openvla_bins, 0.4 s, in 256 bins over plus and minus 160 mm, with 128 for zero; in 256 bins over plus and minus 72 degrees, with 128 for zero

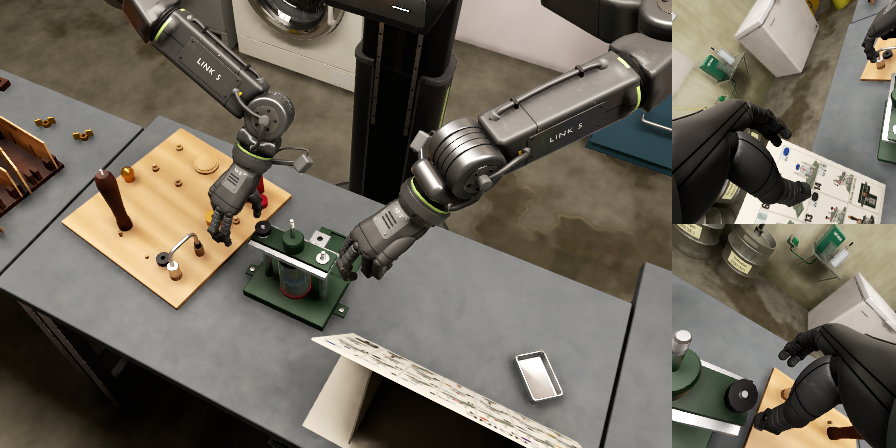R -159 3 992, -2 59 81, -67 59 -45, 60, tips 12 3 105, 20 75 106, 6 76 105, -8 33 55, -18 33 50. L 48 50 787, -2 59 81, 92 -31 25, 50, tips 12 -8 104, 20 -70 106, 5 -71 105, -8 -34 56, -18 -33 50. Base. Camera 985, 2 -59 -81

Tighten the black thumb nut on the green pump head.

141 124 125 128 121 119 192 128 129 128 128 128 128 128 128 128 128 128 128 128 128 128 128 128 128 128 128 128 157 128 128 128 128 128 128 128 128 128 128 128 128 128 128 128 128 128 128
